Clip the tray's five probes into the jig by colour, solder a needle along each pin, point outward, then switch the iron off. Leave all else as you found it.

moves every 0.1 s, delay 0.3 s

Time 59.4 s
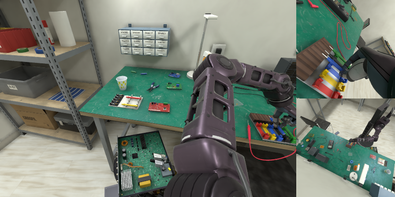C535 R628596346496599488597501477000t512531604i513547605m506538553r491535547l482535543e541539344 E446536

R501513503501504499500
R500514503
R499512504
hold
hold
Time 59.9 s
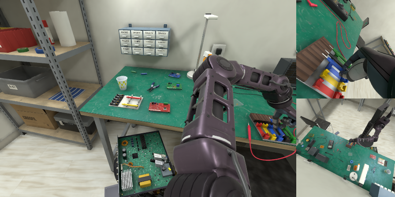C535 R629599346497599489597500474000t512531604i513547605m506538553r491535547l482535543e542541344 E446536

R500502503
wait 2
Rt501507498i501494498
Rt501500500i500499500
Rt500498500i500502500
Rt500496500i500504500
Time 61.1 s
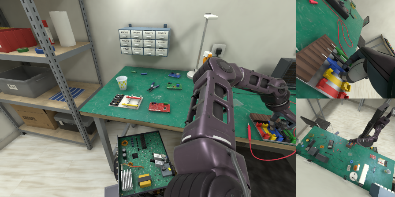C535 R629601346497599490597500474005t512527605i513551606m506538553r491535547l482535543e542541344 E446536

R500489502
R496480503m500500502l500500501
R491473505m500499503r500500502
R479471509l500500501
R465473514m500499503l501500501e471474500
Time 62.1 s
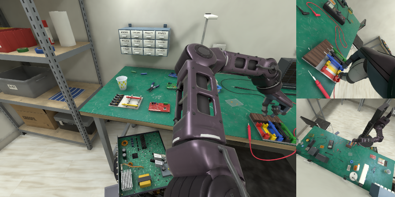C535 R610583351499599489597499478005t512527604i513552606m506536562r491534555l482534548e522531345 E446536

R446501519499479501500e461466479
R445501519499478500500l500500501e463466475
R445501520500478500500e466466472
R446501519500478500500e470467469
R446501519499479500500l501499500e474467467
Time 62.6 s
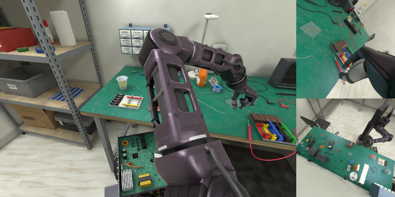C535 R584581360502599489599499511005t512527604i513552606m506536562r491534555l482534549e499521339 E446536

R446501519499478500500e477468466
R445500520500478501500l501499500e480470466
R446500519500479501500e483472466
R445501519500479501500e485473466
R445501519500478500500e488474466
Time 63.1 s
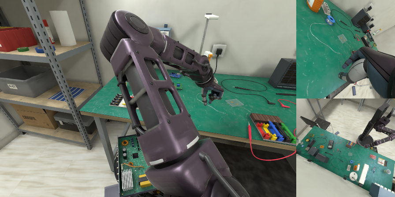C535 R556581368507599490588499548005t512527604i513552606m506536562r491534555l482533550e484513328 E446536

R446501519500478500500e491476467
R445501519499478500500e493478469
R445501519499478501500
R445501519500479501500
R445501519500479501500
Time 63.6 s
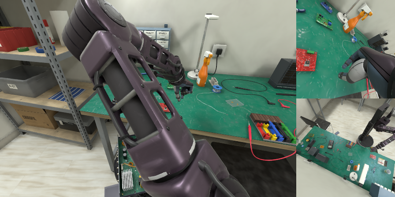C535 R532581376510599493567499575005t512527604i513552606m506536562r491534555l482532550e477509319 E446536

R446504518500480500500
R448509518500482500500e499488483
R450514517500486501500e498492488
R451519517500489501500e494498491
R454525516500493501500e489505493
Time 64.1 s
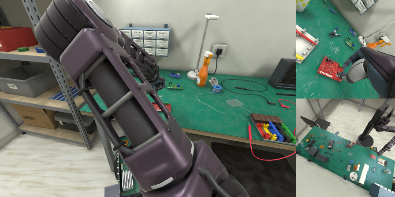C535 R504582384512599496535499593005t512527604i513552606m506536562r491534555l482532550e472508313 E446536

R456529515500496501500e488509495
R465527513e489508495
R474522510500499500500e492503493
R485515507
R493507504
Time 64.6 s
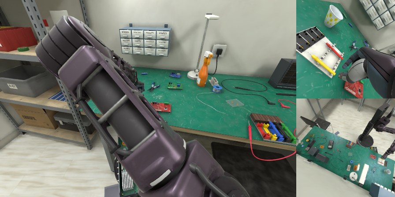C535 R480593391512599498522499598005t512527604i513552606m506536562r491534555l482532550e466518316 E446536

hold
hold
hold
R499509503499500501500
R499515503
R498518503e495496492
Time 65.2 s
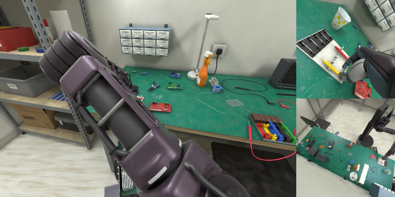C535 R476597392512599498521499598005t512527604i513552606m506536562r491534555l482532550e465521318 E446536

R498515503e494496490
R499510503e496492489
hold
hold
hold
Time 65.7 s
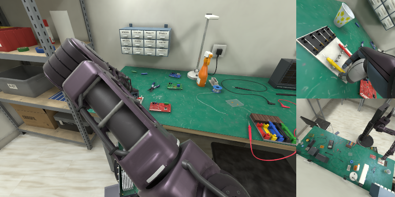C535 R476603392512599497521500598005t512527604i513552606m506536562r491534555l482532550e464525319 E446536

hold
Rt500505500i500494500
hold
Rt500505500i500493500
Rt500502499
Rt501506498i502492497r500500499
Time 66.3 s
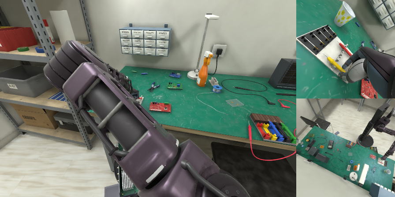C535 R476603392512599497521500598000t512529605i513549606m506536562r491534555l482532550e464525319 E446536

Rt501510496i502488495m500500498r500500497l500500498
Rt501513495i502487494m500500497
Ri502488495l501500498
Rt501513496m500500497r500500498l501501498
Ri502487495m500500497r500500498
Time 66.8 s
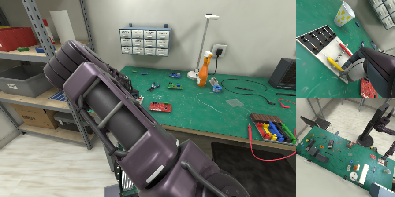C535 R476603392512599497521500598000t513530604i513546606m506536560r492534553l482533548e464525319 E446536

R498498502r500500498l500500498
R498489502m500500497r500500498l500500498
R501479501e506468482
R505472500m500500498r500500498l500500498
R516470497
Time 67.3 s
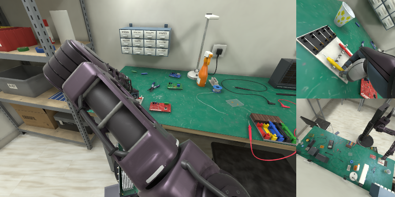C535 R476602392512599497521500598000t512530604i513547606m506536556r492534551l482533546e464525319 E446536

R530471493m500501499r500501498l500501499e516458477
R541474490500502500500e517460476
R546479489500505500500e514466477
R547485488499510500500m500501499r500501499l500501499e511473480
R549492488499515500500
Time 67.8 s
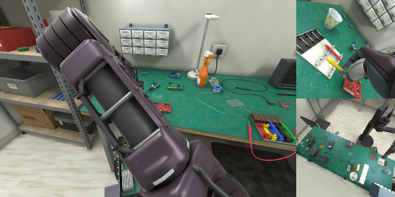C535 R487586388511599498522500598000t512530604i513546606m506537554r492534548l482534543e471511315 E446536

R550498488499518499500
R552500487500520499500
R551501487500521499500
R551502487500522500500
R552502487499522500500e511492500
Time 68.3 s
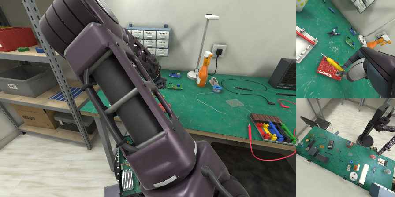C535 R513581381510599495546500589000t512530604i513546606m506538553r492535547l482535543e474507314 E446536

R553502487499522500500e514492503
R553501487500522499500e514493505
R552501487500522499500
R552502487500521499500
R552502487499521499500
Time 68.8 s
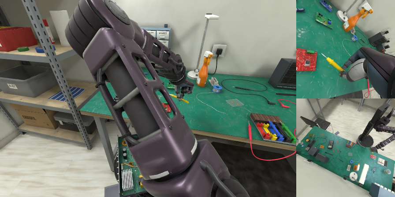C535 R540581373507599491576501565000t512530604i513546606m506538553r492535547l482535543e479509321 E446536

R553501487499521499500e526498513
R553501487500522500500e530498513
R553501487500522500500e533500514
R553501487500522499500e535503515
R552501487500521499500e538504514
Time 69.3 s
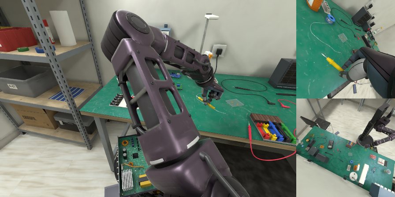C535 R564581365503599489593501536000t512530604i513546606m506538553r492535547l482535543e487514330 E446536

R553502486500521499500t502513496i502488496r499501500e542505513
R551504487500519500500e545506511
R550508488500517500500e548507508
R549514488500514499500e549508505
R547519489500511499500e549507501
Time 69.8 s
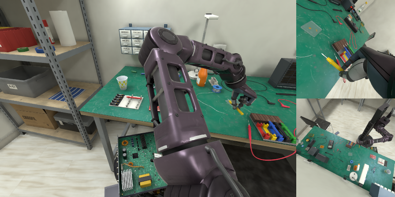C535 R593582356498599489600501495000t512531604i513547606m506538553r491536547l482535543e508525343 E446536

R544523489500507499500
R539527491500504500500
R532526493
R523521496
R513513499
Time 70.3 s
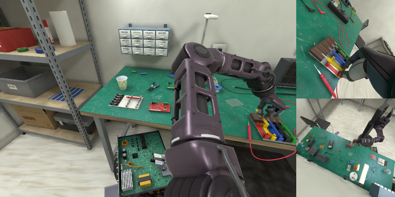C535 R614589350497599489597501478000t512531605i513547606m506538553r491536547l482535543e526532346 E446536

hold
hold
hold
R500508503500501499500
R501513503501502498500
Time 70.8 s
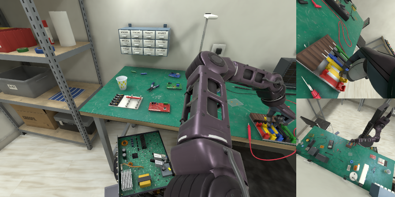C535 R623596347497599489597501477000t512531605i513547606m506538553r491536547l482535543e536537345 E446536

R501514503
R500511503500501500500
R499507503
hold
hold
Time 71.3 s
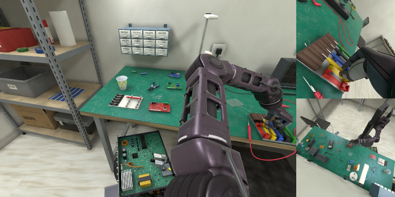C535 R623600347498599490597499475000t512531605i513547606m506538553r491536547l482535543e536539345 E446536

hold
hold
Rt501506498i501493498
Rt500499500i500499500
Rt500498500i500502500
Rt500496500i500504499
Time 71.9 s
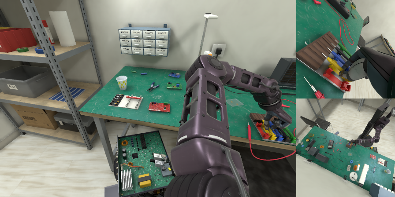C535 R623601348498599490597500475000t513531604i513548606m506538553r491536547l482535543e536540346 E446536

Rt500495500i499505499m500500502r500500501l500500501
Rt500497500i499505499m500501503r500500503l500498504
Rt500499500i499502500m500500504r500499504l500499503
Rm499499506r501497504l501499505
R501497503i500499500m499498504r500498504
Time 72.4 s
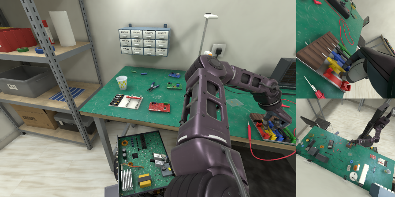C535 R623601348498599490597500475007t512526605i513553605m506538555r491536548l481534544e536540346 E446536

R501489503m500499503r500499504l501499503
R497480504m500500503e500481495
R492473506m500500502l500500501e495477495
R481471510m500500502r500500501l500500501e486475496
R468472516
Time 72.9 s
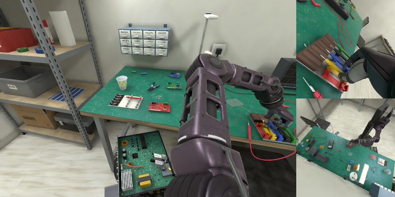C535 R623596348498599490597500475006t512526605i513552605m505537560r491534555l482533549e535538345 E446536

R457477521500498500500
R453483523500494500500
R451489523499489500500e460476492
R451494524499485500500e461473488
R450499525499481500500e462471484
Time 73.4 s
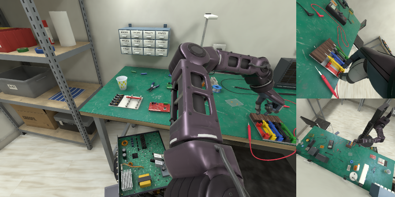C535 R606583355499600490598499478006t512526605i513552605m505537562r491534555l482533550e519531346 E446536

R450501525500479500500
R449501524500478501500
R448501525499478501500
R449501525499479500500e472472475
R449501525500478500500
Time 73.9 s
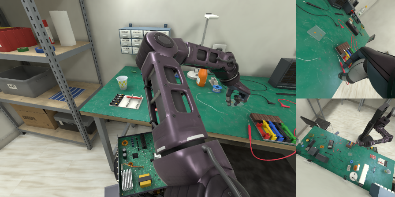C535 R584581364502599490600498507006t512526605i513552605m505537562r491534555l482533550e502525342 E446536

R449501524500478500500
R449501524500478500500
R449501525499478500500e484474473
R449501525500479501500e489474473
R449501525500479501500e490476474
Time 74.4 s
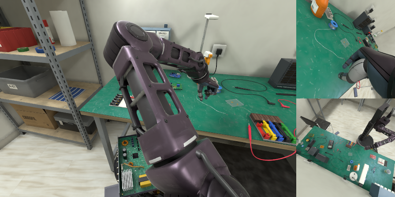C535 R555581377507599491588498548006t512526605i513552605m505537562r491534555l482533550e483518331 E446536

R448501525500478501500e491478475
R448501525500478500500e493478477
R448501525500478500500e495479479
R448501525500479500500e497481481
R449502524499479501500
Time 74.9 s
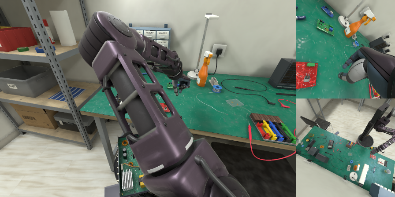C535 R529581388510599493563499577006t512526605i513552605m505537562r491534555l482533550e477515325 E446536

R450505524499480501500
R451509524500483501500
R452514523500486500500
R453520522500489500500
R456525522500492501500e488509496
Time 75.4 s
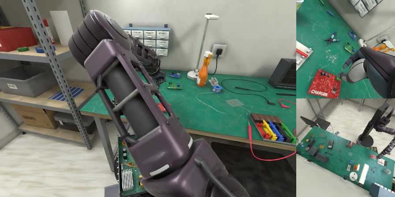C535 R506582398512599496535500594006t512526605i513552605m505537562r491534555l482533550e476514323 E446536

R460529521e487514497
R467527518e487514496
R475522514e489507493
R485514509e492497491
R493507506
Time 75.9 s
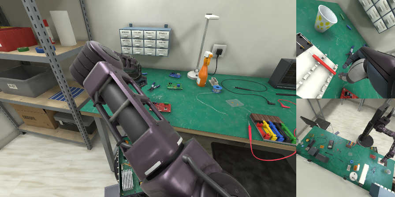C535 R484592407512599497521500598006t512526605i513552605m505537562r491534555l482533550e470527327 E446536

R498503504500499500500
hold
hold
R498508504
R498515504500500501500
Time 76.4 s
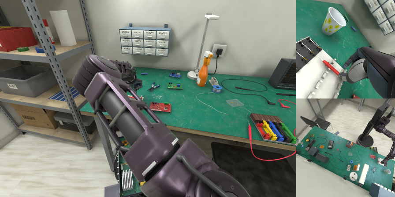C535 R480597409512599498521500598006t512526605i513552605m505537562r491534555l482533550e468534328 E446536

R498518504
R499516504
R499510503
hold
hold
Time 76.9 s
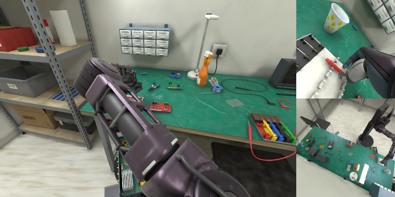C535 R480602409511599498521500598006t512526605i513552605m505537562r491534555l482533550e468537329 E446536

R498502504
hold
Rt500505500i500495500
hold
Rt500505500i500495500
Rt500504500i500495500
Rt501505498i501495498
